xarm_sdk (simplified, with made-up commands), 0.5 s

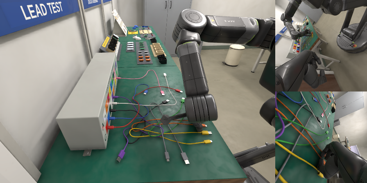R 326 -47 -3, -40 3 -92, -10 -100 1, 0, tips 17 39 105, 19 57 106, 6 43 74, -10 40 66, -21 39 60. L 266 477 80, 26 -1 -97, 0 100 -1, 10, tips 18 -29 106, 17 -65 108, 6 -43 74, -10 -41 66, -22 -39 60. Base. Camera 572 330 431, -3 -83 -56, -100 5 -2
right.set_servo_cartesian([326.4, -47.1, -3.2, 179.3, 23.6, -5.8])
right.set_gripper_position(0)
right.move_thumb(17.0, 38.5, 104.9)
right.move_index(18.7, 57.4, 105.6)
right.move_middle(6.1, 43.1, 74.3)
right.move_ring(-9.7, 40.1, 65.8)
right.move_little(-21.0, 39.0, 59.8)
left.set_servo_cartesian([266.0, 476.6, 79.6, -179.4, 15.0, -179.7])
left.set_gripper_position(85)
left.move_thumb(17.8, -29.4, 106.1)
left.move_index(17.5, -65.0, 107.9)
left.move_middle(5.9, -43.0, 74.1)
left.move_ring(-9.9, -40.6, 65.8)
left.move_little(-21.6, -39.2, 59.6)
base.move(0.0, 0.0, 0.0)

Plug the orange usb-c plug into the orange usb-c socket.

right.set_servo_cartesian([322.3, -45.2, -12.5, 180.0, 24.2, -5.5])
right.move_thumb(17.0, 41.1, 106.7)
right.move_index(17.7, 61.1, 108.1)
right.move_middle(6.0, 43.2, 74.5)
right.move_ring(-9.8, 40.2, 65.8)
right.move_little(-20.8, 38.9, 59.8)
left.set_servo_cartesian([266.4, 476.5, 79.5, -179.4, 15.0, -179.7])
left.set_gripper_position(83)
left.move_thumb(17.9, -28.5, 106.6)
left.move_index(17.4, -64.1, 107.4)
left.move_middle(5.8, -43.2, 74.4)
left.move_ring(-10.0, -40.6, 65.9)
left.move_little(-21.4, -39.3, 59.6)
base.move(0.0, 0.1, 0.0)
